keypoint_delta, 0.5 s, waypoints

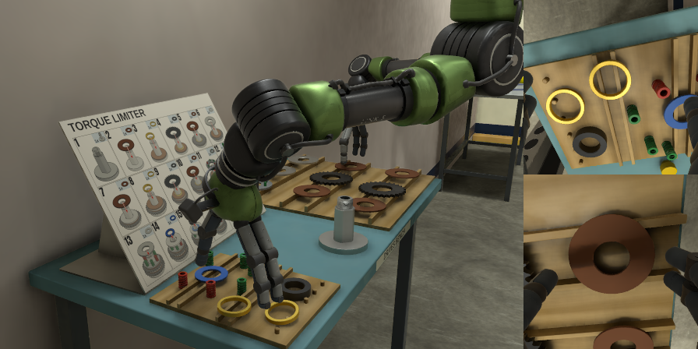R 252 334 1360, 0 100 0, 53 0 85, 94, tips 0 -57 146, 12 55 147, -12 55 147. L -40 324 627, -1 100 0, -68 -1 73, 126, tips 0 75 145, 12 -74 147, -12 -74 147. Base. Camera 392, 0 28 96, 100 0 0

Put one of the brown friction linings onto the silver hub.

R500500500498500496502500504t500500500i500500500m500500500 L499500500503500501501500500
